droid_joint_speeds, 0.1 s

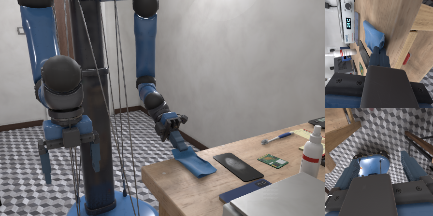R joints 0 31 84 0 -115 0, 601 -217 957, 0 0 -100, 0 -100 0, 94. L joints -19 -14 109 -28 -38 -58, 532 125 902, 88 0 -47, -47 0 -88, 3. Torso joints 709. Camera 1148 -282 1267, -84 46 -30, 48 88 0

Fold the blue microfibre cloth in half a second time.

[0.01, 0.01, -0.02, 0.00, 0.01, 0.00, 0.00, -0.48, 0.24, 0.03, -0.55, -1.07, 0.85, 0.99, 0.000]
